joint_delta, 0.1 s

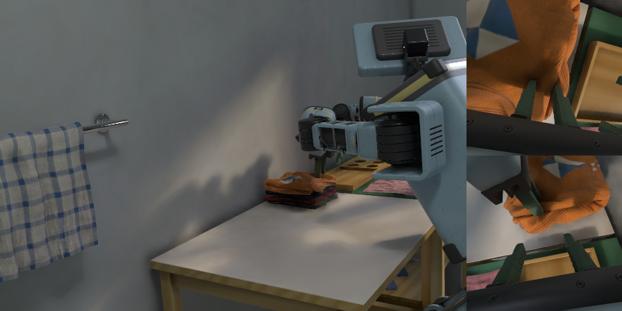R joints 120 47 -91 70 129 -78 -81, 600 -251 866, -9 64 -76, 99 15 0, 60. L joints 120 -15 -88 52 78 -80 76, 581 -157 838, 19 -11 -97, 14 -98 14, 26. Torso joints 322. Base. Camera -501 1437 1280, 68 -71 -18, -73 -68 -7

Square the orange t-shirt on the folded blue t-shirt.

L500500500500500500500494 B500500500
